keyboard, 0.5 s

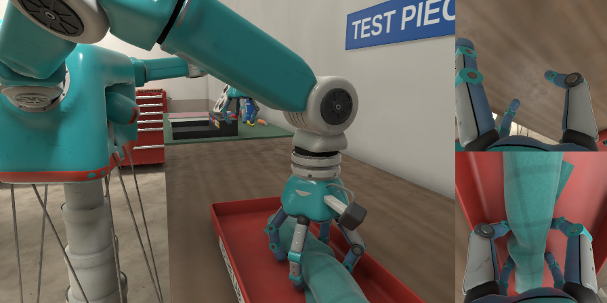R 107 250 385, -1 100 -1, -83 0 56, 73, tips 0 -43 123, 43 0 123, 0 43 123, -44 0 123. L 40 147 1061, 0 100 0, 100 0 9, 60, tips 0 37 123, 96 0 109, 0 -37 123, -96 0 108. Base. Camera 267, -1 23 97, 100 3 0

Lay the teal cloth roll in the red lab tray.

R> r20 x1
